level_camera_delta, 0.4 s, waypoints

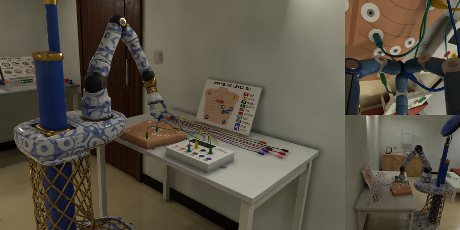R -60 485 1598, 28 90 -34, 55 -44 -70, 9, tips 0 -12 131, 11 5 133, -13 6 132. Base. Camera 614, 1 28 96, 100 -3 0

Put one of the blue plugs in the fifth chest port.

R507535454485501488491t500499501i493499496m507499496 B500500500
